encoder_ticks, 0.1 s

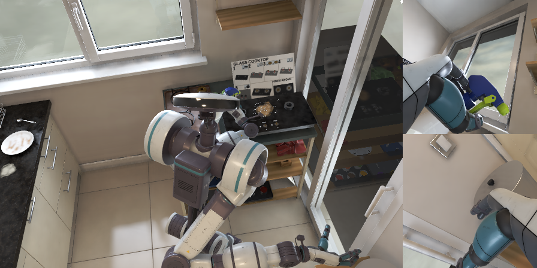R joints -40 -21 67 143 46 -17 89, 83 -616 249, 95 -27 -17, -29 -95 -12, 119, tips 21 -14 152, 30 130 154, 6 130 155. L joints 32 9 -35 103 -104 -101 111, 638 210 271, 69 73 -4, 47 -49 -74, 43, tips 24 -19 154, 29 -82 154, 6 -84 153. Torso joints 513. Base. Camera -701 -526 1660, 54 39 -74, 51 -86 -8
1592,1810,2806,3673,2568,1856,3060,119,21,-14,152,30,130,154,6,130,155,2415,2147,1646,3225,860,903,3308,43,24,-19,154,29,-82,154,6,-84,153,513,0,0,2048

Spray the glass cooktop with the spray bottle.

1593,1810,2806,3673,2567,1855,3060,119,21,-13,152,30,130,154,6,130,155,2442,2161,1690,3229,964,955,3373,29,23,-31,152,29,-76,153,6,-84,153,513,0,0,2048
